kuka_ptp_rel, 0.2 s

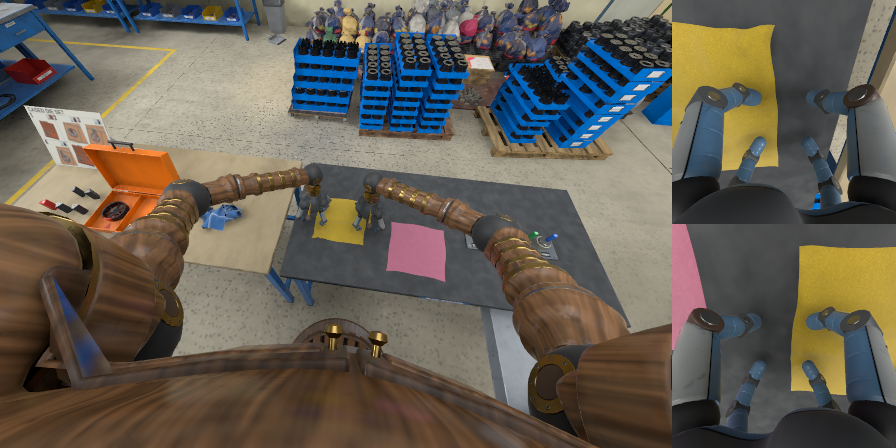R joints 25 55 -98 76 54 -78 13, 676 -63 821, 1 -6 -100, 71 71 -4, 93, tips 0 -56 179, 56 0 179, 1 56 179, -56 0 179. L joints 40 60 -107 81 58 -73 6, 677 204 821, 1 6 -100, -71 71 4, 92, tips 0 56 179, 56 0 179, 0 -56 179, -56 0 179. Torso joints 515. Base. Camera 105 11 1743, 50 7 -86, 15 -99 0

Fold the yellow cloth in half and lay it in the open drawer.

R: PTP_REL {A1 -0.13, A2 -0.09, A3 0.03, A4 -0.28, A5 -0.02, A6 0.14, A7 -0.10}
R: GRIP(92.7)
R: SET_index({index_x -0.1, index_y 1.0, index_z -0.2})
L: PTP_REL {A1 -0.09, A2 -0.12, A3 0.00, A4 -0.27, A5 -0.03, A6 0.13, A7 -0.12}
L: GRIP(91.7)
